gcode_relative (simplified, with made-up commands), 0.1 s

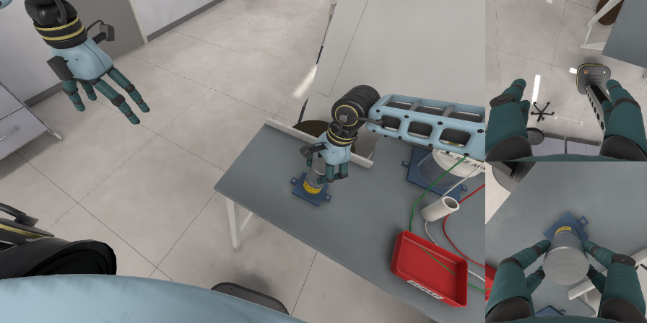R 494 -92 118, 0 0 -100, 81 59 0, 44, tips 21 -29 130, 19 31 131, -19 31 131, -19 -31 131. L 378 390 316, 0 0 -100, 0 -100 0, 112, tips 19 66 131, 19 -66 131, -19 -66 131, -19 66 131. Base. Camera 123 23 614, 55 17 -82, 29 -96 0

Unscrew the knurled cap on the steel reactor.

T1 G91 G1 X0.3 Y-0.7 Z-0.2 A0.0 B0.0 C-9.0 S53.6
T1 M100 (thumb) -0.9 -3.2 -0.1
T1 M100 (index) 0.0 2.2 0.0
T1 M100 (middle) 0.0 3.2 0.0
T1 M100 (ring) 0.0 -3.4 0.0
